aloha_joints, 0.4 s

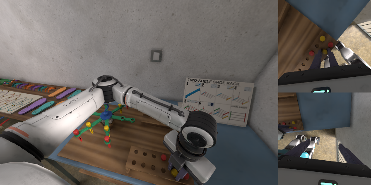R joints 126 73 -89 121 -61 114 -125, 310 -320 320, 0 0 -100, 0 -100 0, 128. L joints 88 10 -91 110 88 -89 69, 325 -24 108, -1 0 -100, -51 -86 1, 26. Torso joints 360. Base. Camera 150 39 549, 75 37 -55, 44 -90 0
[1.534, 0.176, -1.594, 1.920, 1.532, -1.551, 1.208, 0.20, 2.192, 1.272, -1.548, 2.118, -1.063, 1.984, -2.184, 1.00, 0.360, 0.000, 0.000, 0.000]

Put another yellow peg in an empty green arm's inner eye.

[1.547, 0.176, -1.578, 1.921, 1.551, -1.565, 1.209, 0.00, 2.192, 1.272, -1.548, 2.118, -1.063, 1.984, -2.184, 1.00, 0.360, 0.000, 0.000, 0.000]
